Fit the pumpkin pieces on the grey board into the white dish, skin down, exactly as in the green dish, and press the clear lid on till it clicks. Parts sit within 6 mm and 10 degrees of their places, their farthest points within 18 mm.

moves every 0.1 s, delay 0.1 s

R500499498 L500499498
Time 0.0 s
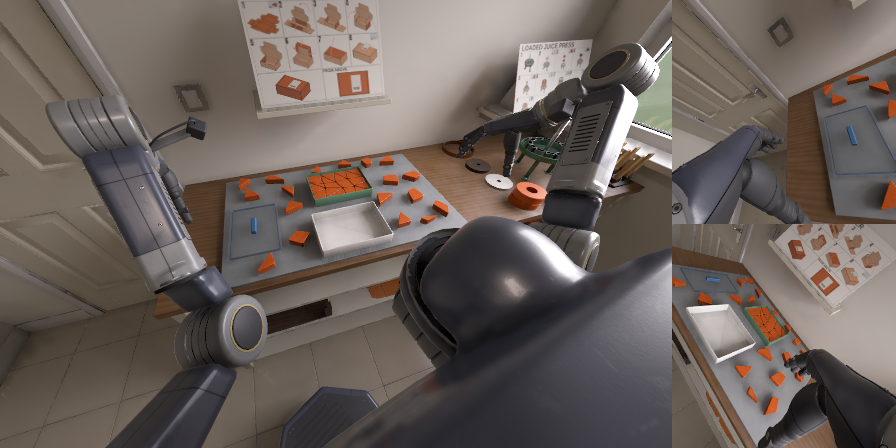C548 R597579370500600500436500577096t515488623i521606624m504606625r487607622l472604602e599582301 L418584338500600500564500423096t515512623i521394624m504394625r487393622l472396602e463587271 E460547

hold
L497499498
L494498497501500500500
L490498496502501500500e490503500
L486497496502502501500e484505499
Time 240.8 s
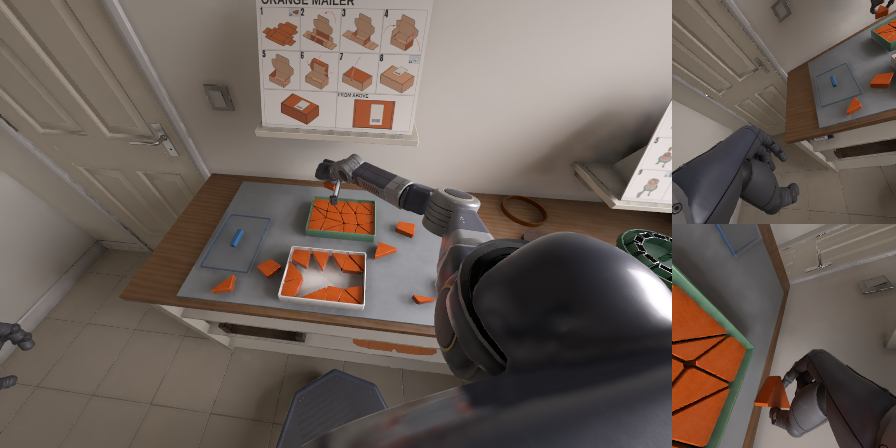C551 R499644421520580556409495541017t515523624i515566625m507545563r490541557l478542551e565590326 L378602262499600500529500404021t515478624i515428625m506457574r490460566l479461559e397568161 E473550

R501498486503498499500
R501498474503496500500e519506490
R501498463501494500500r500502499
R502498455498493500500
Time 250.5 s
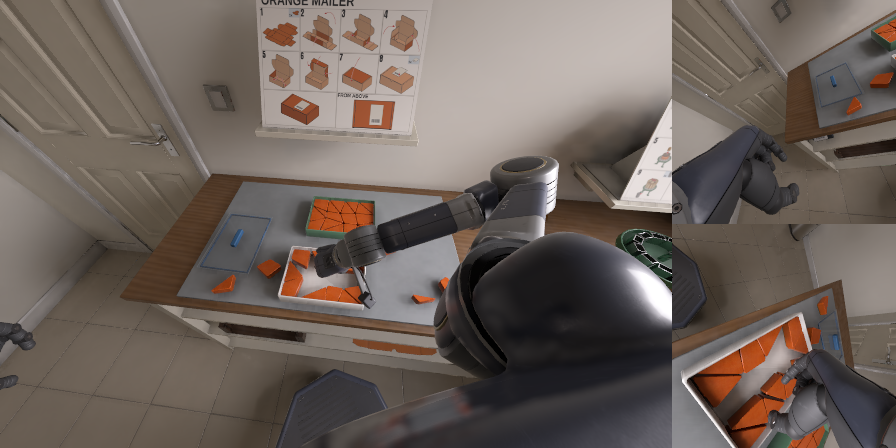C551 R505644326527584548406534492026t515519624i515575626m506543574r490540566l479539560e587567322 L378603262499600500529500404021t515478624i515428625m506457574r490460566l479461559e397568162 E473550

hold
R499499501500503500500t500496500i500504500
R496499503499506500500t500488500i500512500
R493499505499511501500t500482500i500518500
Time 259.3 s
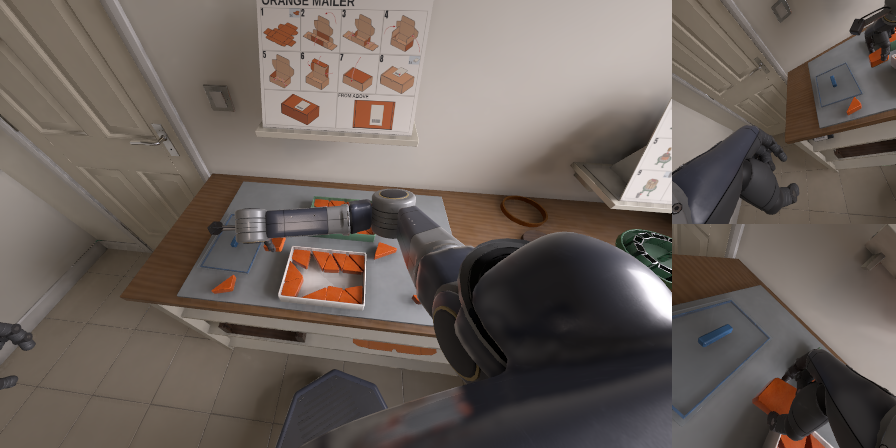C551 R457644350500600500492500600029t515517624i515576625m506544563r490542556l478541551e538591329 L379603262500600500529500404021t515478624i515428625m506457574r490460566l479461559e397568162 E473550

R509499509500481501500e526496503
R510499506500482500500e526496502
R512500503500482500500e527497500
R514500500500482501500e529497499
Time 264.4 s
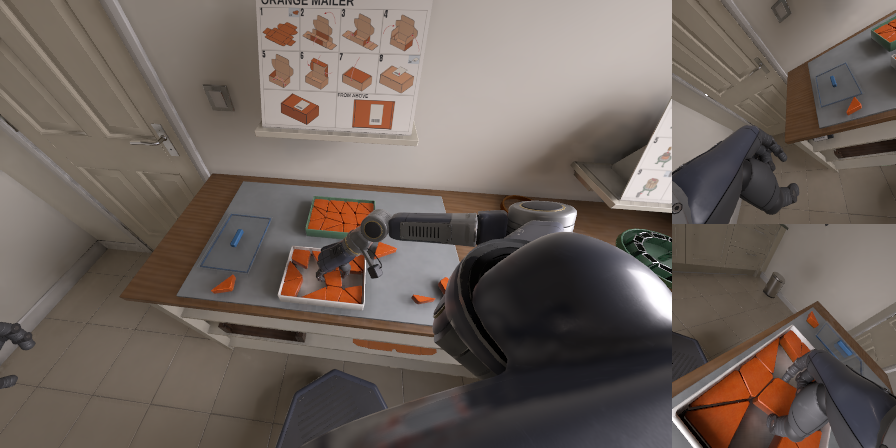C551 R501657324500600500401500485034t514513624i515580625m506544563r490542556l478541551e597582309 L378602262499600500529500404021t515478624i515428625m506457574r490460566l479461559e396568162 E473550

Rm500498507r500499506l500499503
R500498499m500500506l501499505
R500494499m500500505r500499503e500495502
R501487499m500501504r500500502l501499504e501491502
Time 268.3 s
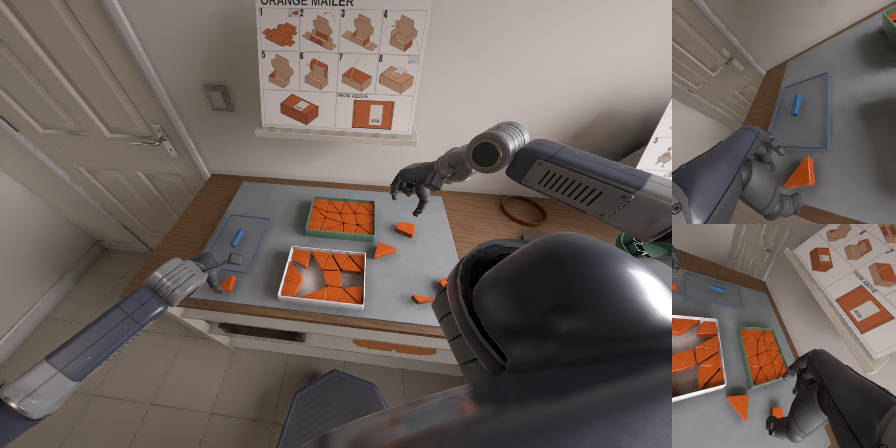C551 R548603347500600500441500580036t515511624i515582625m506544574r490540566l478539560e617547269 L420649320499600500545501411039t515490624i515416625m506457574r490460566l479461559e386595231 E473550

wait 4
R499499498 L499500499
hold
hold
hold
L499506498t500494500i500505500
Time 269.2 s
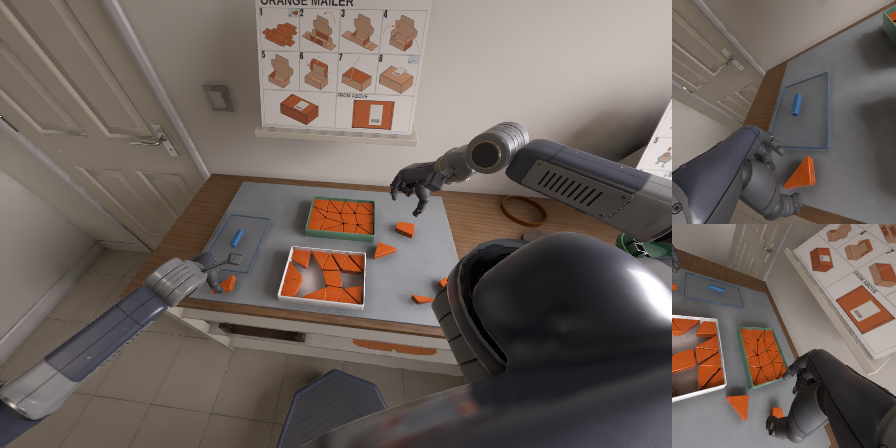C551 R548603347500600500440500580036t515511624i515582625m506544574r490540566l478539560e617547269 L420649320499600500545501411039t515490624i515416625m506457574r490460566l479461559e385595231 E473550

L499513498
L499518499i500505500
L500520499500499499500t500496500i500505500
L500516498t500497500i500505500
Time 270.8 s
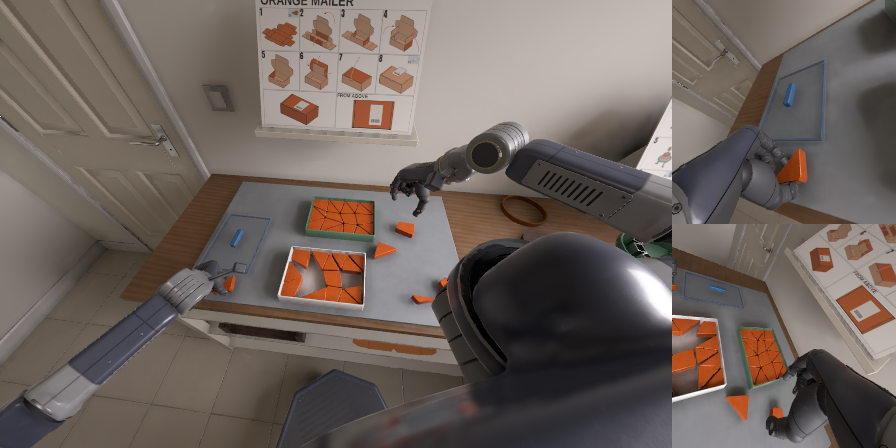C551 R548603347500600500440500580036t515511624i515582625m506544574r490540566l478539560e617547269 L419659319500600500545500411014t515475625i515437626m506457574r490460566l479461559e388600229 E473550

L500488499t501489497i502510496m500500497r500500497l501500497
L500478499m500500497l501500497e494489504
L500471499t501487497i502511497m500500497r500500497l501500497e493485505
L500473499m500500497r500500497e494488504
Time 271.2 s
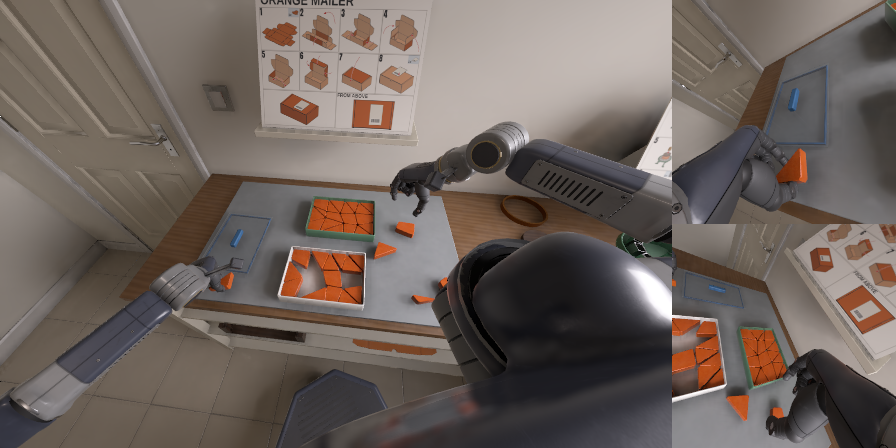C551 R548603347500600500440500580036t515511624i515582625m506544574r490540566l478539560e617547269 L420652319500600500545500411012t515474624i516438625m506456571r490460563l479461556e387598230 E473550

L500479499m500500497l500500498e496491503
L500489499i502512496m500500497r500500497l500500498
L500496499i501513496m500500497l500500498
R499499499 Lm500500497r500499497l500499498
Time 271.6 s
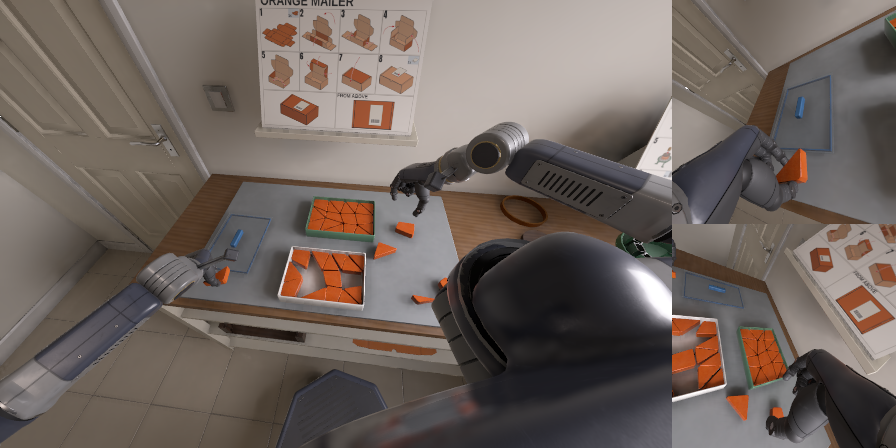C551 R548603347500600500440500580036t515511624i515582625m506544574r490540566l478539560e617547269 L420645319500600500545500411012t515474624i516438625m506456567r491460559l479461553e385594231 E473550

hold
Lt501487497m500500497r499499498l500499499
L503499499500503500500
L507498501500506500500
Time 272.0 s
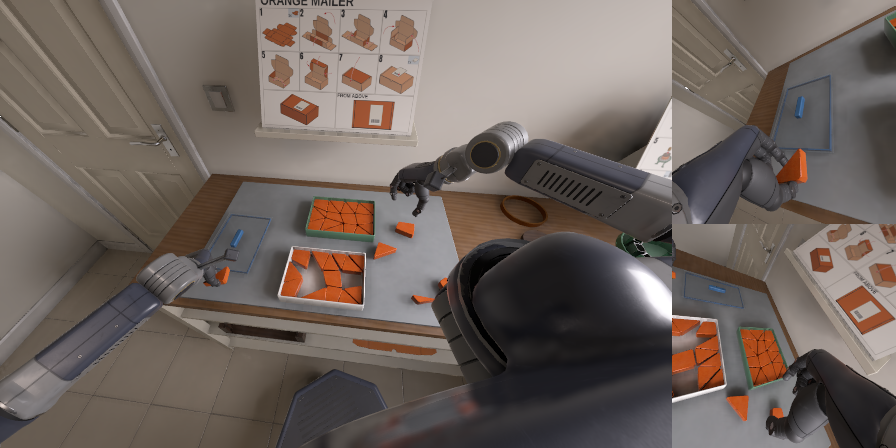C551 R548603347500600500440500580036t515511624i515582625m506544574r490540566l478539560e617546269 L420645319500600500544500410012t515474624i515438625m506456564r490459557l479460552e385594231 E473550

L513497503500510500500m500499499r500499499l500499499
L518497504500514500500
L520498505500517500500
L521498505501518500500e498492507
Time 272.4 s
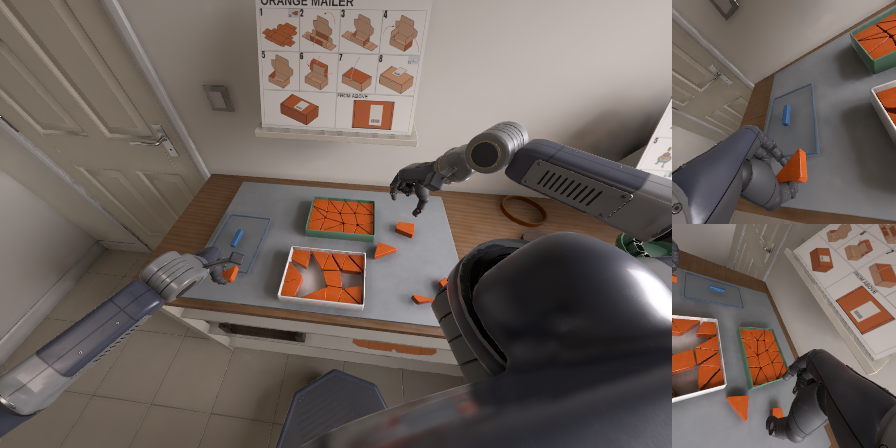C551 R548603347500600500440500580036t515511624i515582625m506544574r490540566l478539560e617547269 L426644321500600500529500404013t515474624i515438625m506455563r490458556l478459551e385593233 E473550

L522499505501518500500e498491509
L522499505500518499500
L521499506500518499500
L521499506500517500500
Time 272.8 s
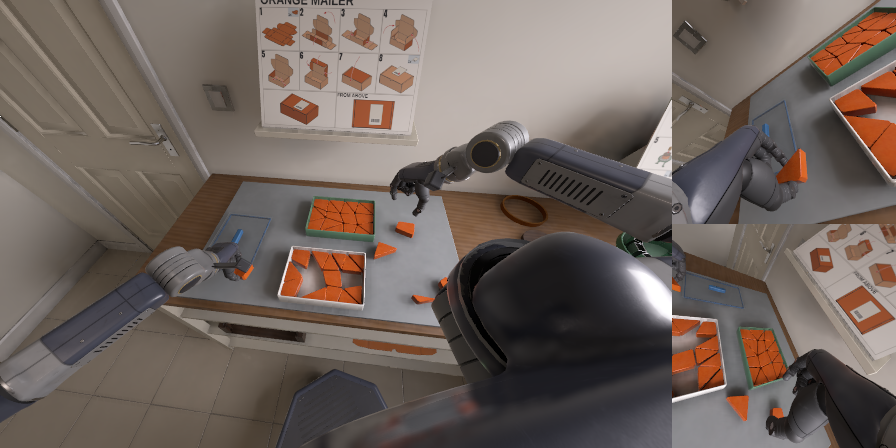C551 R548602347500600500440500580036t515511624i515582625m506544574r490540566l478539560e617546269 L436644324500600500501500400013t515474624i515438625m506455562r490458556l478459551e384589237 E473550

L522499505500517500500
L522499505501518499500
L521499506501518499500e503490515
L521499506500518500500e504489517
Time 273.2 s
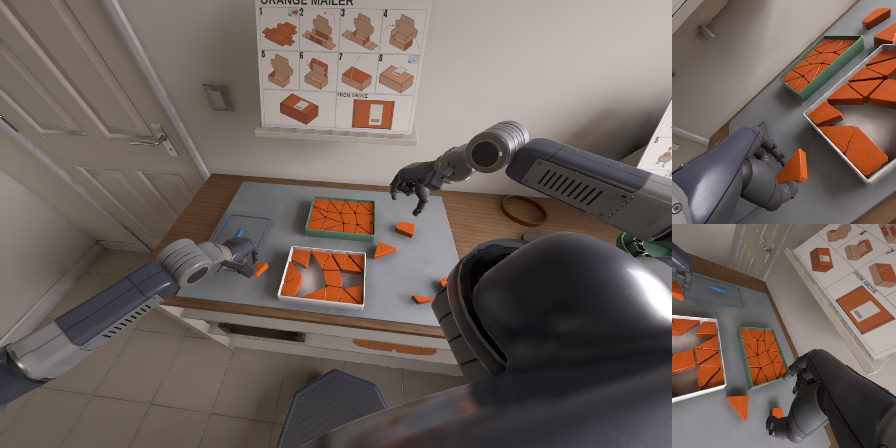C551 R548602347500600500440500580036t515511624i515582625m506544574r490540566l478539560e617546269 L447644327500600500471500404013t515474624i515438625m506455562r490458556l478459551e386585244 E473550

L522500505500518500500e506491518
L522500505500517500500
L521499505500517500500
L521499505501518499500
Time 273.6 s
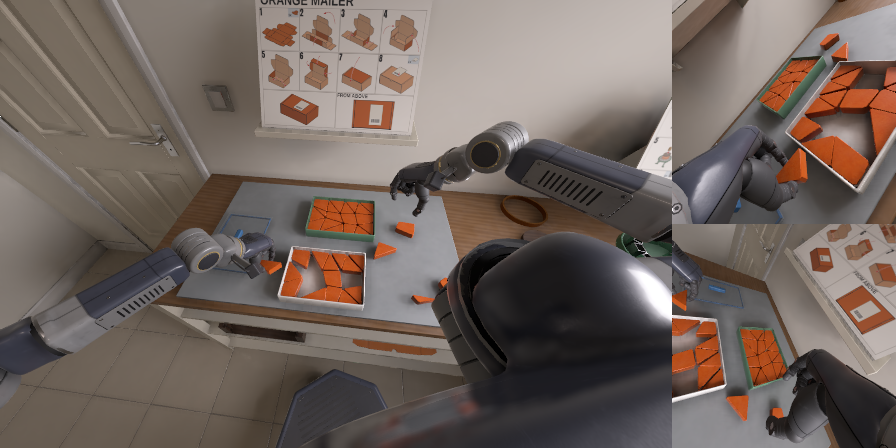C551 R548603347500600500440500580036t515511624i515582625m506544574r490540566l478539560e617546269 L455644329500600499450499414013t515474624i515438625m506455562r490458556l478459551e388583250 E473550

R500499498 L522499505501518499500
L522499505500518500500
L521499505500518500500e514500519
L521500505500518500500
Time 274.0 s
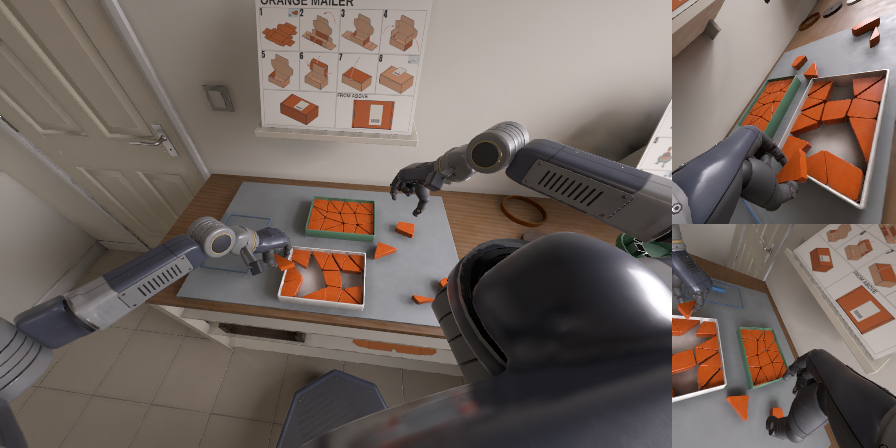C551 R548603347500600500441500580036t515511624i515582625m506544574r490540566l478539560e617546269 L466644332500600500426500433013t515474624i515438625m506455562r490458556l478459551e394582259 E473550

L521499505500518500500
L521499505501518500500
L521500505501518500500
L521500505500517500500
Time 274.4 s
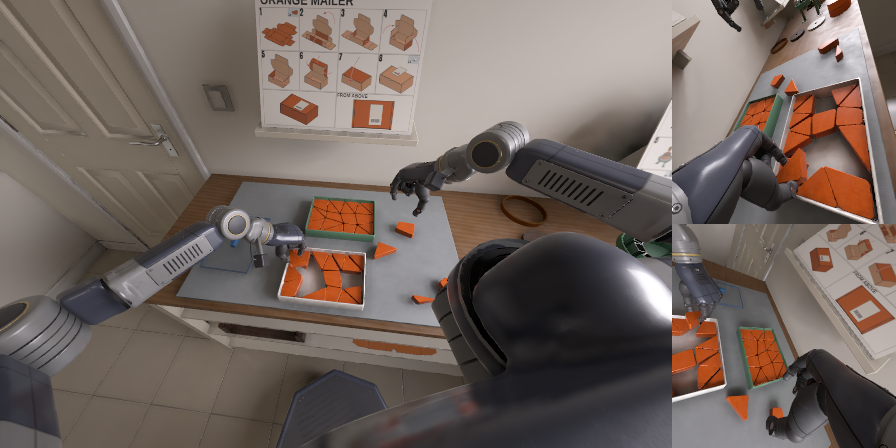C551 R548602347500600500440500580036t515511624i515582625m506544574r490540566l478539560e617546269 L476644335500600500410500456013t515474624i515438625m506455562r490458556l478459551e402585266 E473550

L521500505500517500500
L519501504500516500500e523500517
L514501503501512500500e518498514
L509499502501507499500
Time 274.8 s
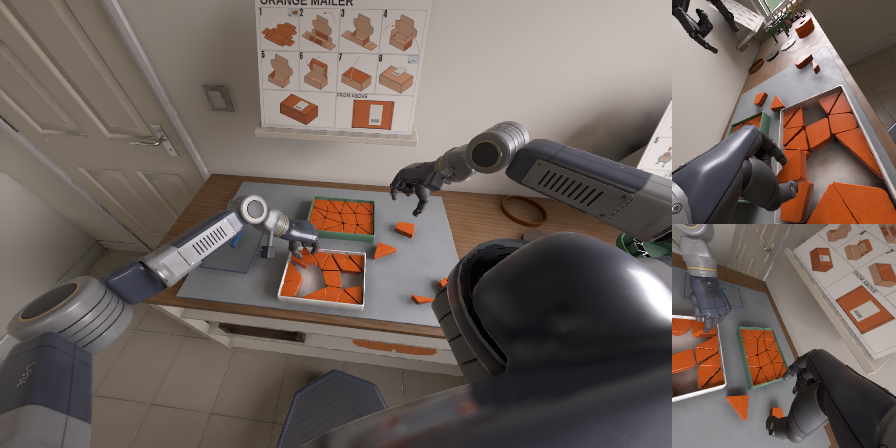C551 R548603347500600500441500580036t515511624i515582625m506544574r490540566l478539560e617546269 L483645337500600499403500475013t515474624i515438625m506455562r490458556l478459551e410585272 E473550

L504499499500503499500
L500500498500501500500
hold
hold
L500499499
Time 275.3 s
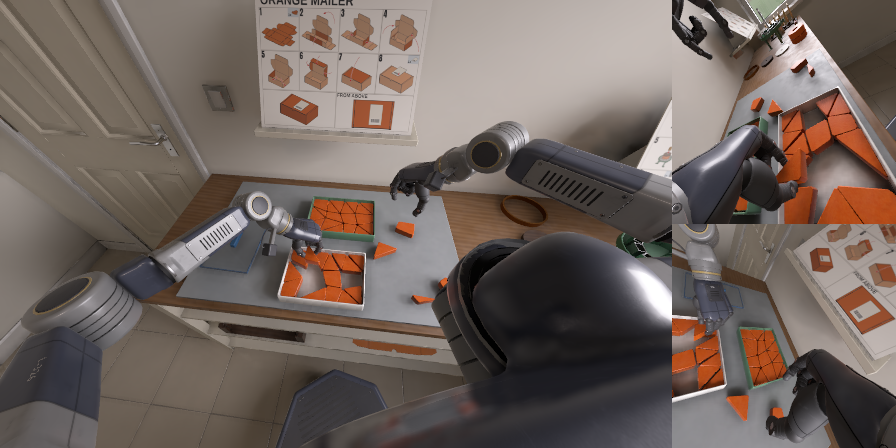C551 R548603347500600500440500580036t515511624i515582625m506544574r490540566l478539560e617546269 L485645338500600500402500480013t515474624i515438625m506455562r490458556l478459551e413585274 E473550

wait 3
L500503498
L501507497
L501511497
L501514498
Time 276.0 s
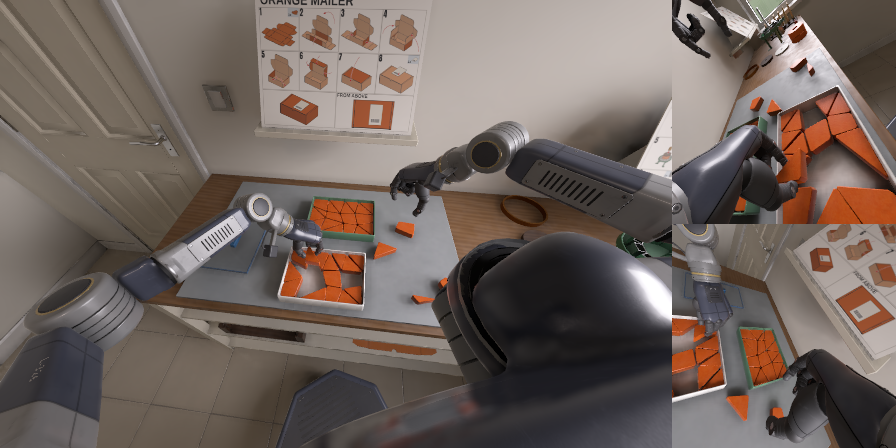C551 R548603347500600500440500580036t515511624i515582625m506544574r490540566l478539560e617546269 L485647337500600500402500480013t515474624i515438625m506455562r490458556l478459551e413587274 E473550

L500514499
L500511499
L500508500500499500500
L499505501
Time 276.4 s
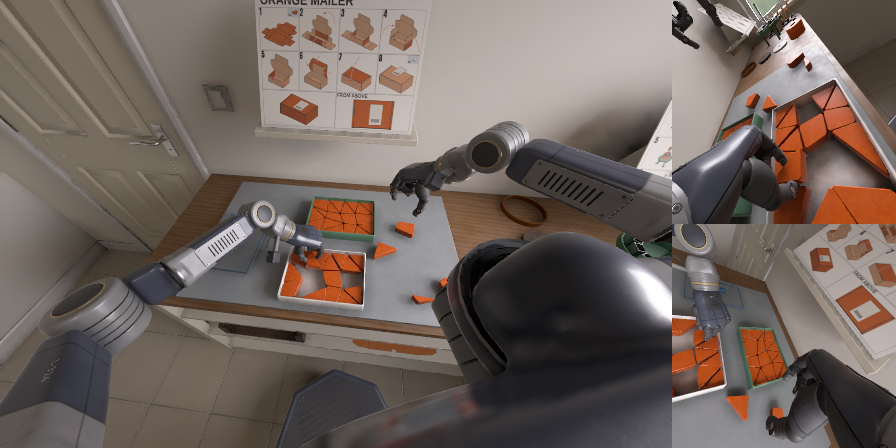C551 R548603347500600500440500580036t515511624i515582625m506544574r490540566l478539560e617546269 L486653337500600500402500480013t515474624i515438625m506455562r490458556l478459551e415590273 E473550

L499502500
hold
hold
hold
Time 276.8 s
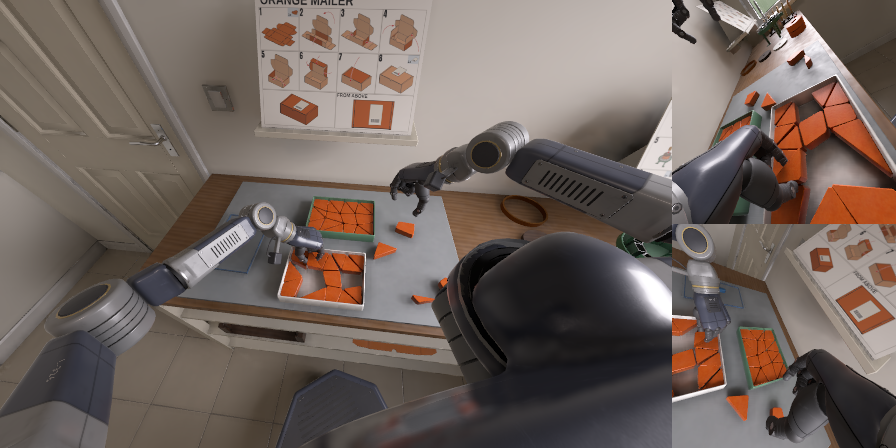C551 R548603347500600500440500580036t515511624i515582625m506544574r490540566l478539560e617546269 L485654338500600500402500479013t515474624i515438625m506455562r490458556l478459551e415590273 E473550

Lt500493499i501506499
Lt500499500i500501500
Lt500502500i500499500
Lt500503500i500498500
Lt500504500i500497500
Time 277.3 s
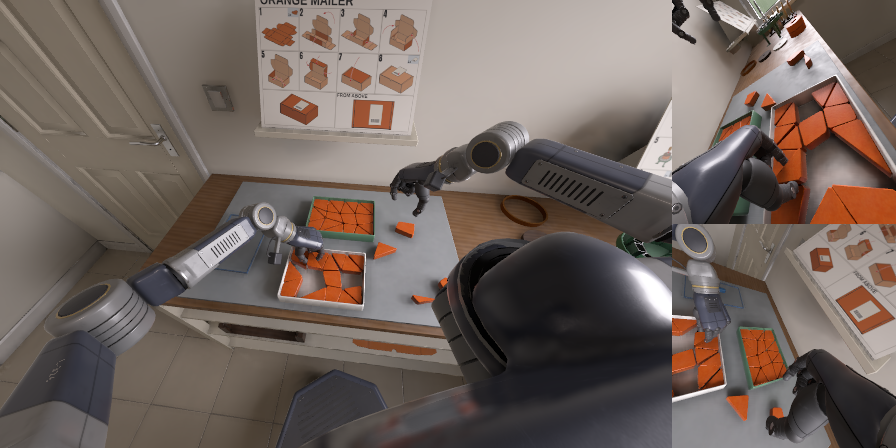C551 R548603347500600500440500580036t515511624i515582625m506544574r490540566l478539560e617546269 L485654338500600500402500479015t515476625i515437626m506455562r490458556l478459551e415590273 E473550

Lt500506500i500491500m500500502r500501502l500501501
Lt500502500m500503504r500503503l501503503
Lm500500507r500501506l500502505
Lm500500506
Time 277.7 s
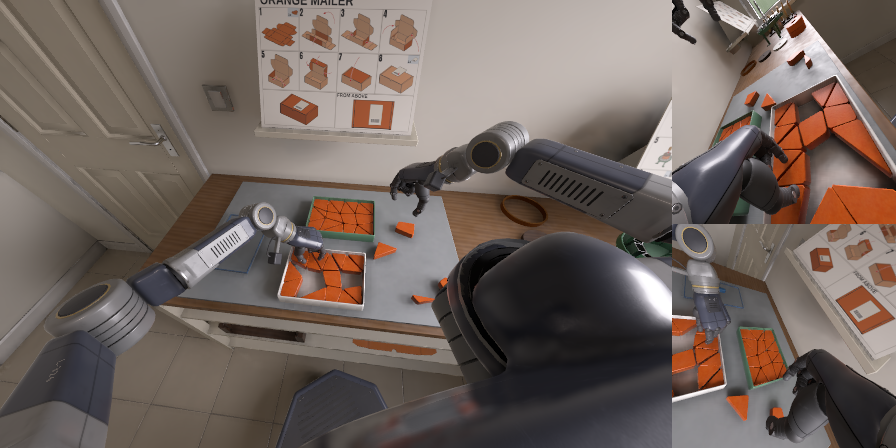C551 R548603347500600500440500580036t515511624i515582625m506544574r490540566l478539560e617546269 L485654338500600500402500479023t515480625i515429626m506456564r490459558l478460552e415590273 E473550

Lm500500506r500501503l500500502
Lm500500505r500500502l501499503
Lm500501503r500500502
L500497499m500500502r500499503l500500502
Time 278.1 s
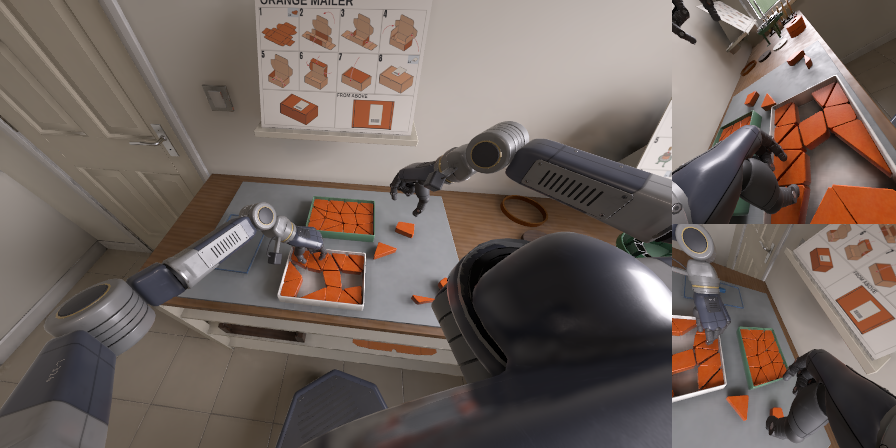C551 R548603347500600500440500580036t515511624i515582625m506544574r490540566l478539560e617546269 L485654338500600500402500479023t515479625i515427626m506457573r490460563l479461557e415590273 E473550

L500494499r500500502l500500502
L500490498r500500502
L499485498l501500501e496490502
L499482499
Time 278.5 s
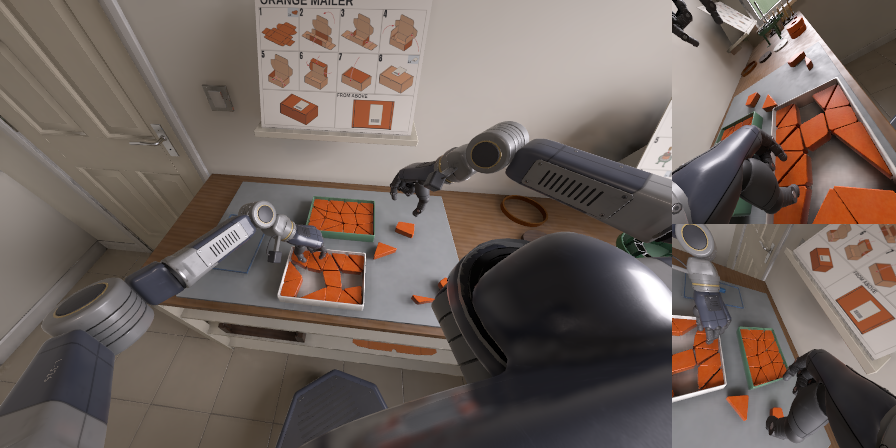C551 R548603347500600500440500580036t515511624i515582625m506544574r490540566l478539560e617546269 L486651338500600500402500479023t515479625i515427626m506457574r490460566l479460559e414588274 E473550

L499483499
L499487499
hold
hold
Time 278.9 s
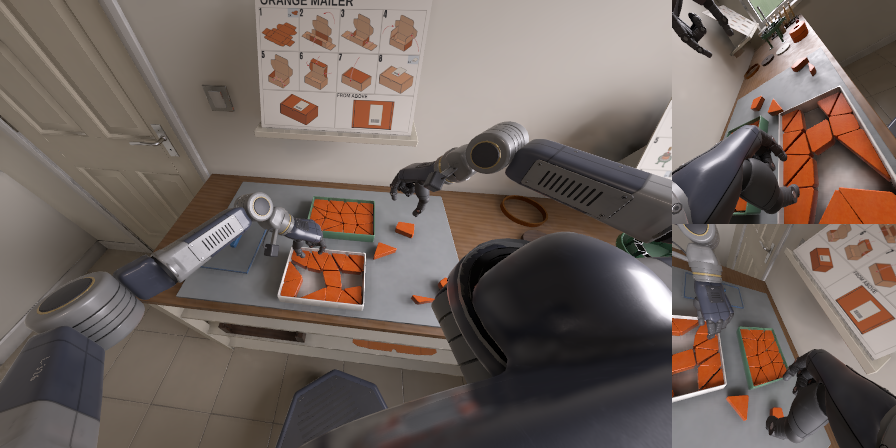C551 R548603347500600500440500580036t515511624i515582625m506544574r490540566l478539560e617546269 L485645338500600500402500479023t515479625i515427626m506457574r490460566l479460560e413585274 E473550

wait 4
L500499498
hold
hold
hold
L496498496500497500500
L491496493500494500500
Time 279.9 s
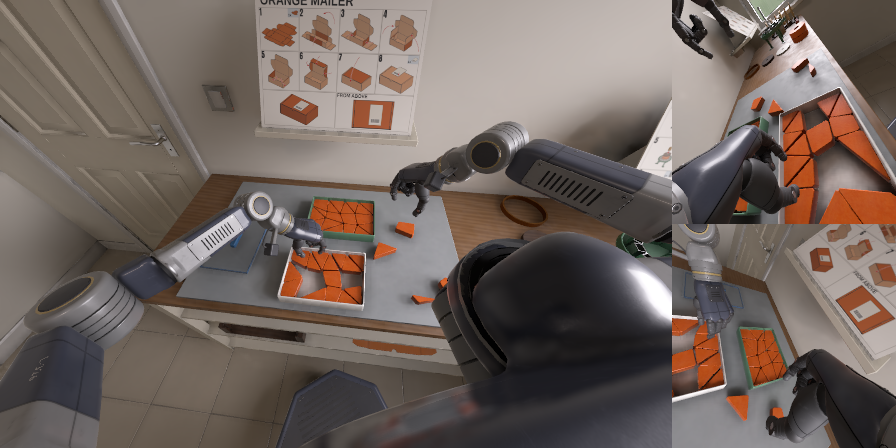C551 R548603347500600500440500580036t515511624i515582625m506544574r490540566l478539560e617546269 L485645338500600500402500479023t515479625i515427626m506457574r490460566l479460560e412585274 E473550

L483493487501489500500
L477490482500485500500e469493479
L473489479500483500500e467490475
L471488478500482500500e468489472
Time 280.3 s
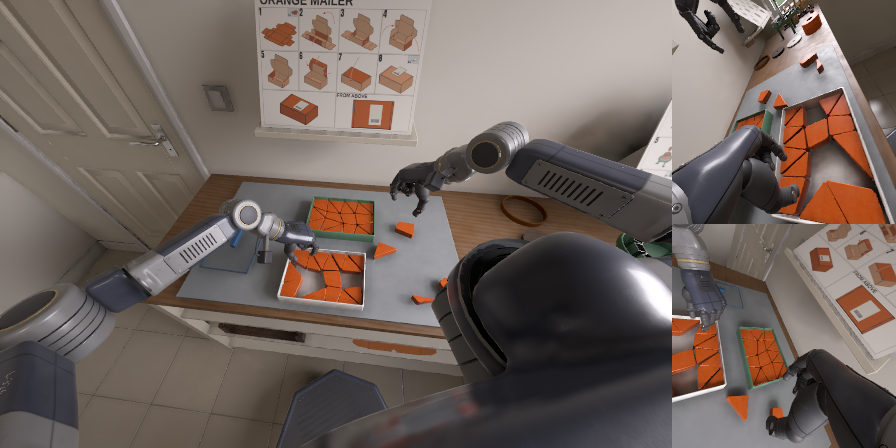C551 R548602347499600500440500580036t515511624i515582625m506544574r490540566l478539560e617546269 L477641332500600500408500461023t515479625i515427626m506457574r490460566l479461560e400583265 E473550

L470488477500481500500e470488470
L470488477500481500500e472489468
L471488477500481500500e476488469
L471488477499481500500e479488469
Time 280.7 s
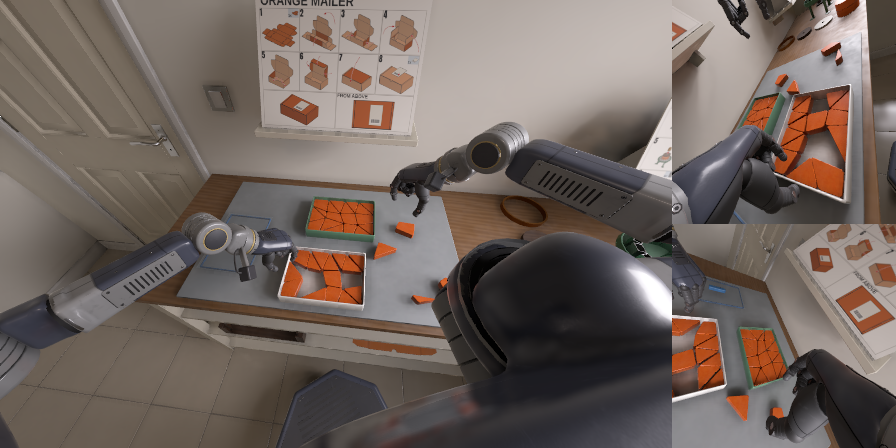C551 R548603347499600500440500580036t515511624i515582625m506544574r490540566l478539560e617547269 L464636323500600501423500437023t515479625i515427626m506457574r490460566l479461560e387578251 E473550

L470488477499482500500e481489467
L470488477500482500500e483491465
L470488477500481500500e486492465
L469488477499481500500e488493464
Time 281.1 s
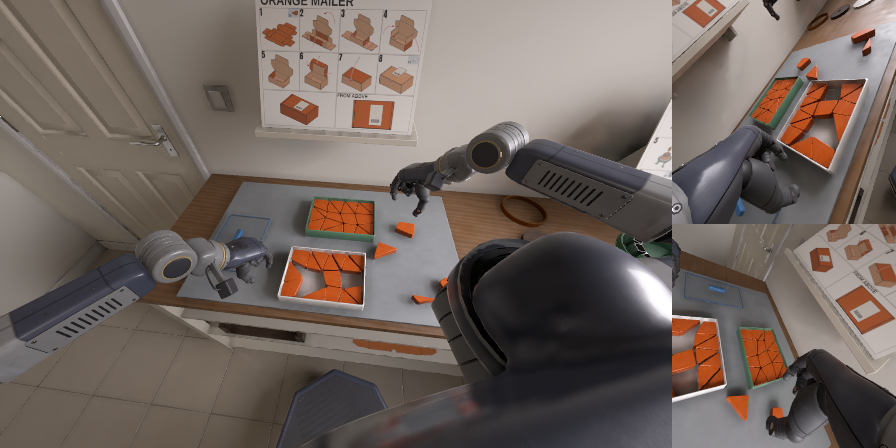C551 R548603347499600500440500580036t515511624i515582625m506544574r490540566l478539560e617547269 L451631314500600501443501418023t515479625i515427626m506457574r490460566l479461560e379573236 E473550

L467487475499482500500e490492461
L464485473500482500500e492490456
L461484471500481500500
L459483469500481500500
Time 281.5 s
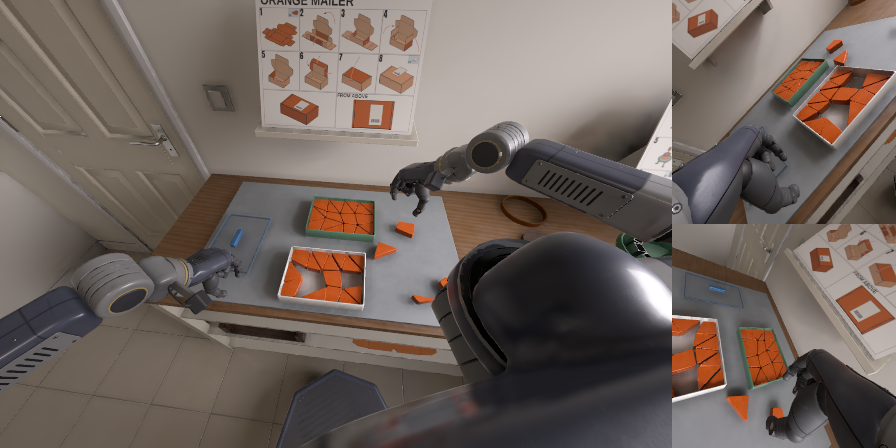C551 R548602347499600500440500580036t515511624i515582625m506544574r490540566l478539560e617546269 L436625303500600501469501405023t515479625i515427626m506457574r490460566l479461560e375570216 E473550

L458483469499483500500
L458484469499484500500e507486448
L459484469500485500500e512486448
L459483469500487500500e516487448
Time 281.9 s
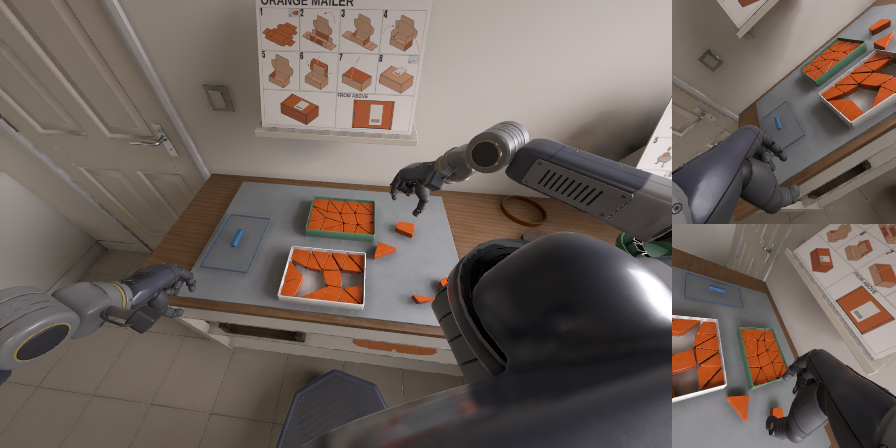C551 R548603347500600500440500580036t515511624i515582625m506544574r490540566l478539560e617547269 L417618290501600500495500400023t515479625i515427626m506457574r490460566l479461560e378565192 E473550

L459483468499489501500
L458483468499489501500
L458483469500489500500
L458483470500489500500e523494466
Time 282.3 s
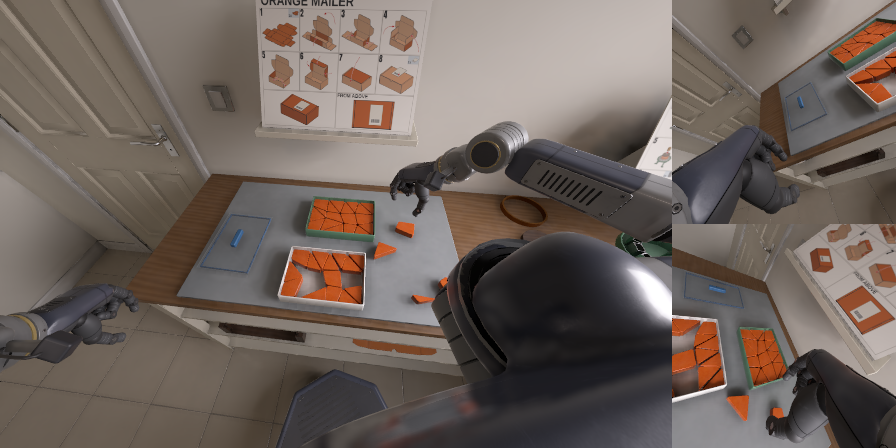C551 R548603347500600500440500580036t515511624i515582625m506544574r490540566l478539560e617547270 L399611277500600500513500401023t515479625i515427626m506457574r490460566l479461560e388562172 E473550

Re500499500 L459484470499490500500e522493473
L463485472500492500500e518497478
L473489479500494500500e512500486
L483493486e507499492
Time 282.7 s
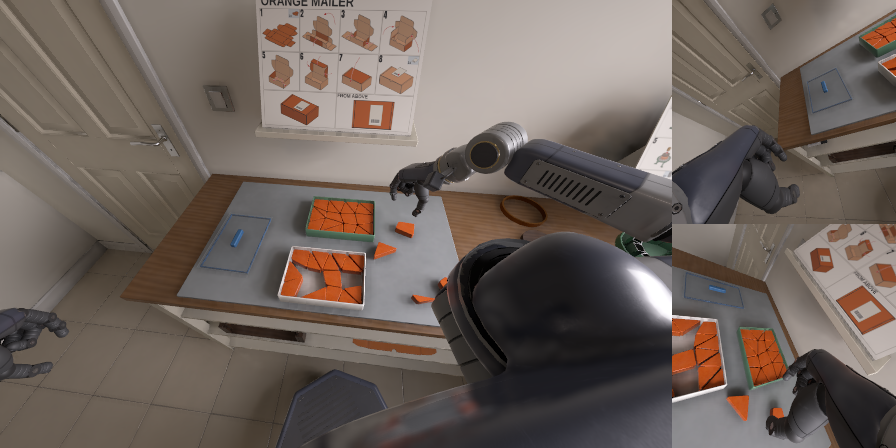C551 R548603347500600500440500580036t515511624i515582625m506544574r490540566l478539560e617546270 L382604265500600500527500404023t515479625i515427626m506457574r490460566l479461560e396561162 E473550

L492497493500499500500e504497497
Le501497500
hold
L501499500
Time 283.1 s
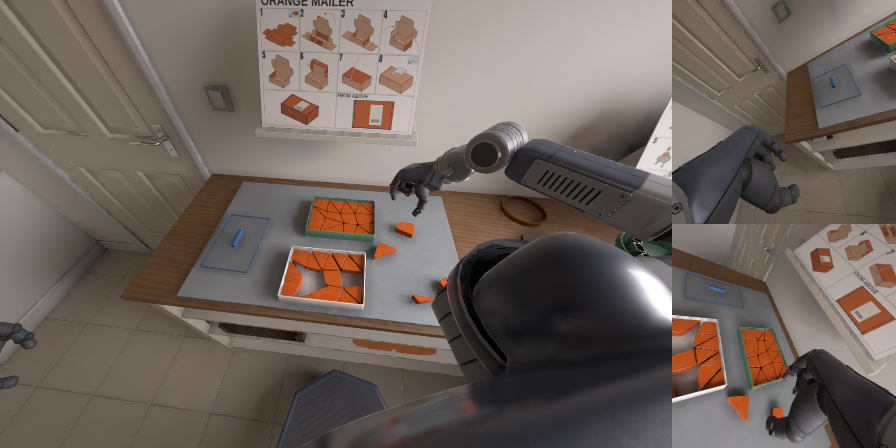C551 R548602347500600500440500580036t515511624i515582625m506544574r490540566l478539560e617546270 L378603263500600500528500404023t515479625i515427626m506457574r490460566l479461560e397560161 E473550

hold
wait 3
L501500500
hold
hold
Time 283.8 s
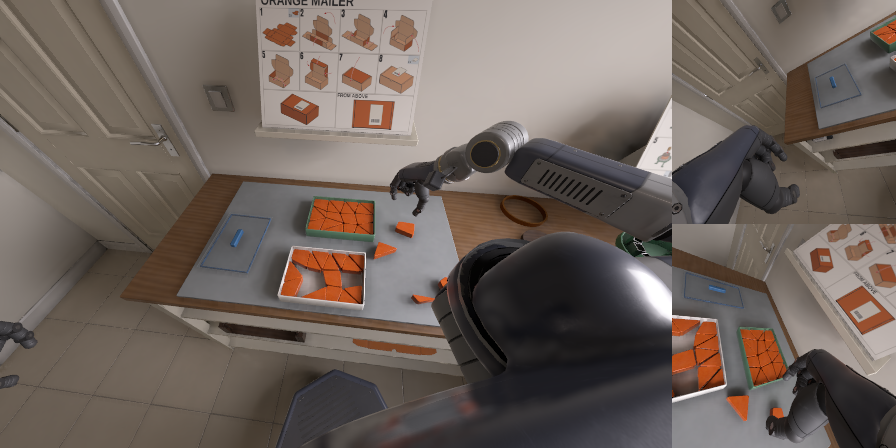C551 R548602347500600500440500580036t515511624i515582625m506544574r490540566l478539560e617546270 L378603263500600500528500404023t515479625i515427626m506457574r490460566l479461560e397560161 E473550

hold
Re501504500 L501499498
Re502514502
Re503524503
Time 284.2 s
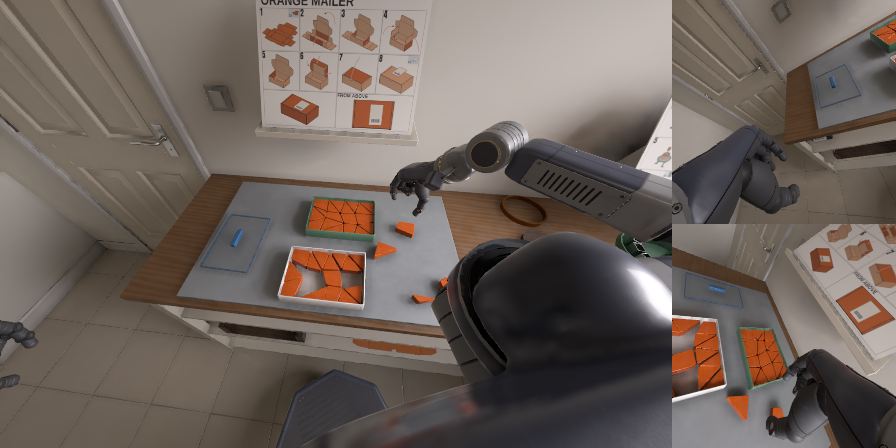C550 R548602347500600500440500580036t515511624i515582625m506544574r490540566l478539560e618549270 L379603263500600500528500404023t515479625i515427626m506457574r490460566l479461560e397560161 E473550

Re502518502
hold
hold
hold
B500500497
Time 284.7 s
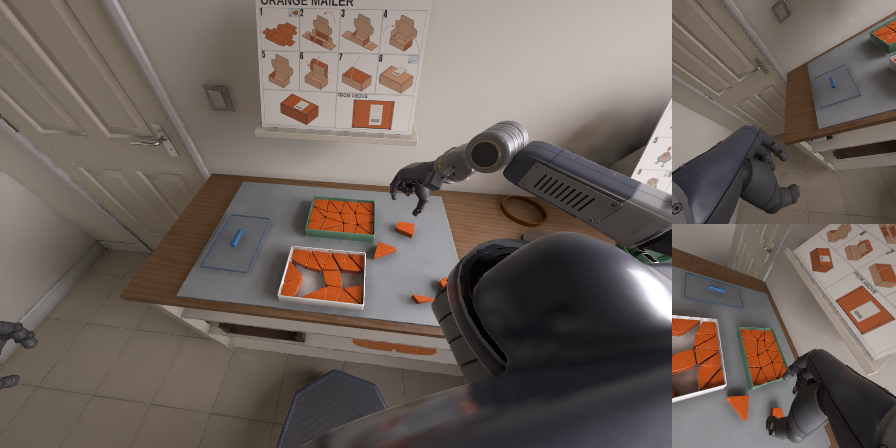C551 R548602347500600500440500580036t515511624i515582625m506544574r490540566l478539560e618553270 L379603263500600500528500404023t515479625i515427626m506457574r490460566l479461560e397560161 E473550

B500500488
B501500474
B502499461
B502499450
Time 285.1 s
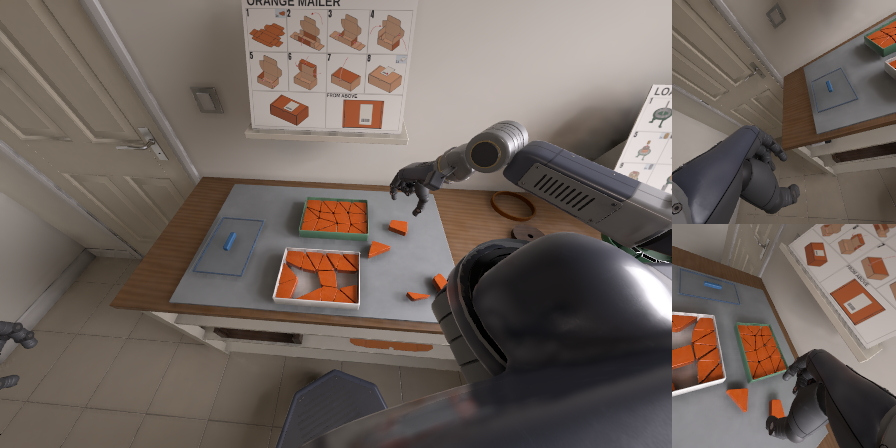C550 R548602347500600500440500580036t515511624i515582625m506544574r490540566l478539560e617553272 L379603263500600500528500404023t515479625i515427626m506457574r490460566l479461560e398560159 E473550

B503499440
B503499433
B503498428
B503498426
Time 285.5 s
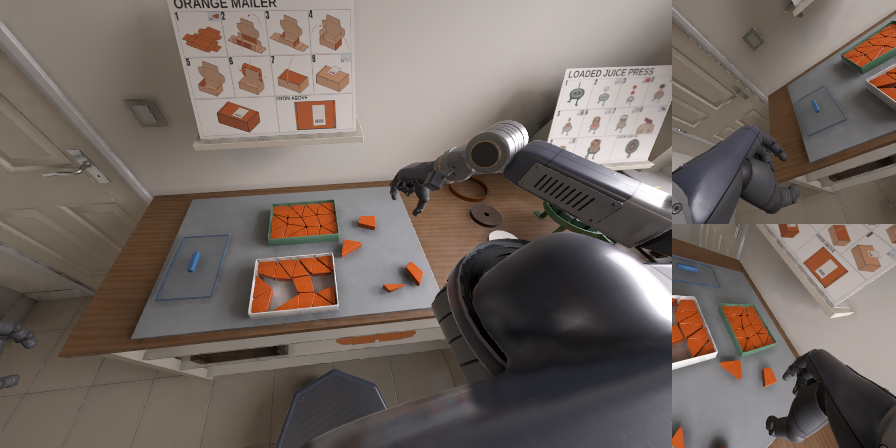C551 R548602347500600500440500580036t515511624i515582625m506544574r490540566l478539560e617553273 L379603263500600500528500404023t515479625i515427626m506457574r490460566l479461560e399560158 E473550

B503499427
B503499431
B502499436
B502499444
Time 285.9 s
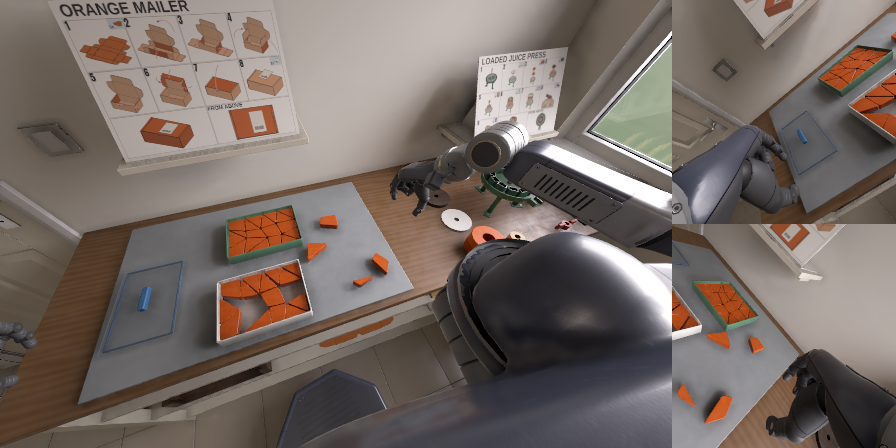C551 R548602347500600500440500580036t515511624i515582625m506544574r490540566l478539560e617553273 L379603263500600500528500404023t515479625i515427626m506457574r490460566l479461560e398560158 E473550

B502499454
B502499466
B501500479
L500500499
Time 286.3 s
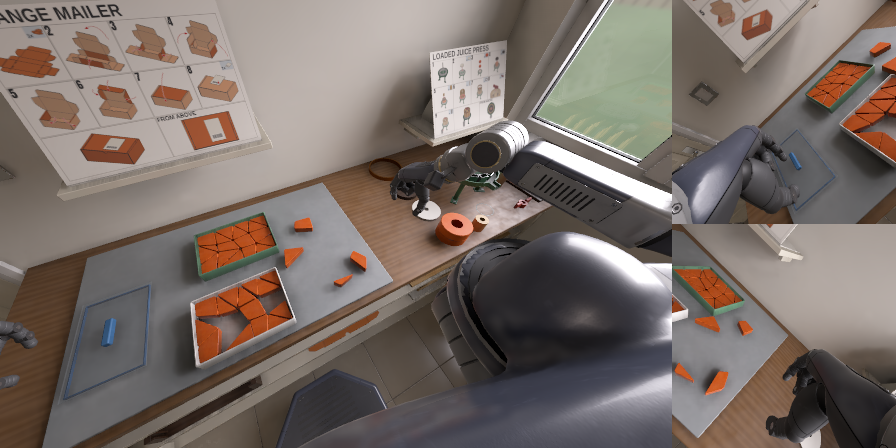C551 R548602347499600500440500580036t515511624i515582625m506544574r490540566l478539560e618553271 L379602263500600500528500404023t515479625i515427626m506457574r490460566l479461560e397559160 E473550

hold
hold
hold
hold
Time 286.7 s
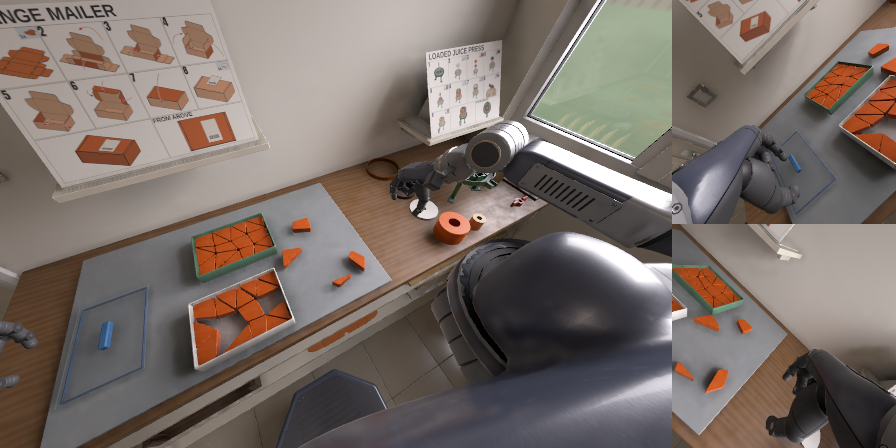C550 R548602347500600500440500580036t515511624i515582625m506544574r490540566l478539560e618553271 L379603263500600500528500404023t515479625i515427626m506457574r490460566l479461560e397560161 E473550

hold
E510500
E535500
E568500
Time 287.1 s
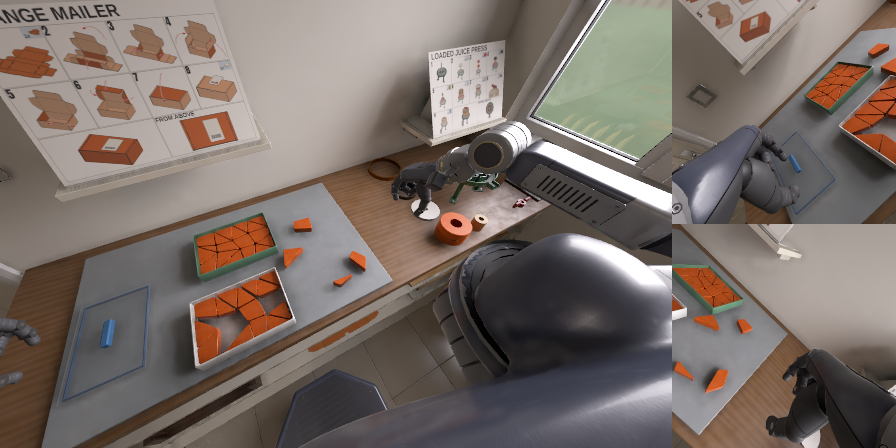C551 R553602345500600500444500583036t515511624i515582625m506544574r490540566l478539560e620553265 L380603269500600500524500403023t515479625i515427626m506457574r490460566l479461560e394560166 E475550

E598500
E615500
E613500
E594500
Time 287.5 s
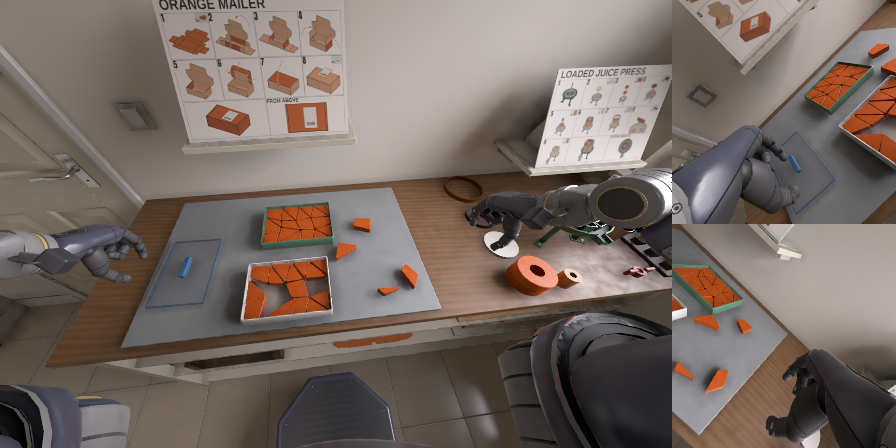C551 R594602317500600500480500598036t515511624i515582625m506544574r490540566l478539560e626553218 L405603312500600500486500401023t515479625i515427626m506457574r490460566l479461560e379560211 E497550

E560500
hold
hold
hold
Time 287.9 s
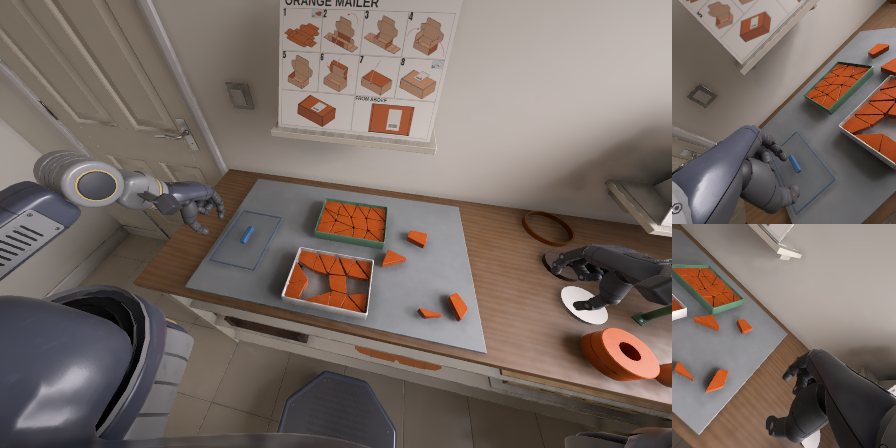C551 R615602290500600500506500600036t515511624i515582625m506544574r490540566l478539560e619553186 L431603334500600500460500408023t515479625i515427626m506457574r490460566l479461560e379560244 E513550

hold
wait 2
R496504503t500503500i500497500
R491510509t501503500
R484518516500501500500t501508500i501492500m500500498r500500498l501500498
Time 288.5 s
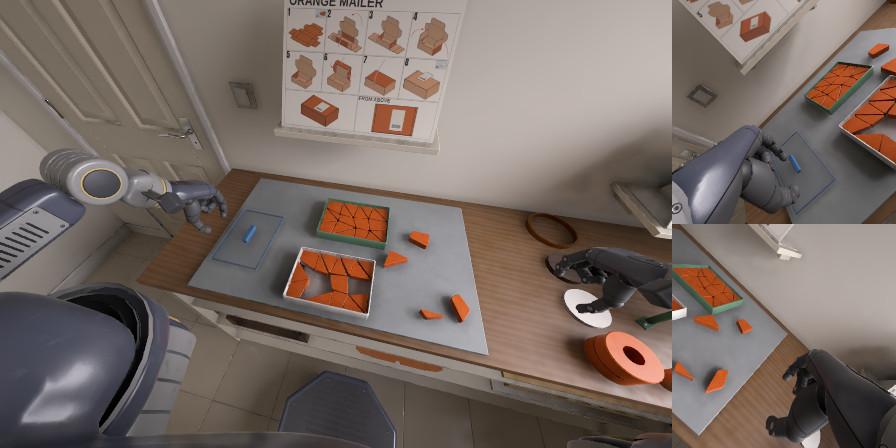C550 R615603290500600500507500600036t515512624i515581625m506544574r490540566l478539560e619554186 L431603335500600500460500409023t515479625i515427626m506457574r490460566l479461560e379560245 E513550

R478525521t500501500i500499500m500499500r500501500l501500500
R473530522500501500500t500505500i500495500r500500499l500500499
R471532521t500499500i500501500m500500501r500500501l500500501
R469533516501502499500
